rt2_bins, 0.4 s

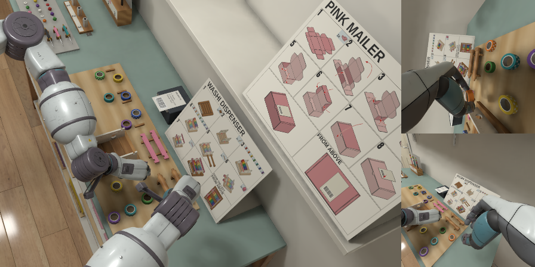R 755 -346 295, -12 29 -95, 92 40 0, 26, tips 21 35 153, 30 81 155, 6 81 155. L 762 -91 92, 34 56 -76, -86 51 -1, 19, tips 21 -31 153, 22 -86 154, 9 -54 81. Base. Camera 403 -839 1388, 39 48 -79, 88 -45 16

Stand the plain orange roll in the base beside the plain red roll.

0 128 128 128 128 128 128 199 128 128 128 128 128 128 128 128 128 102 160 142 49 171 155 247 128 124 126 129 133 126 128 127 127 128 128 128
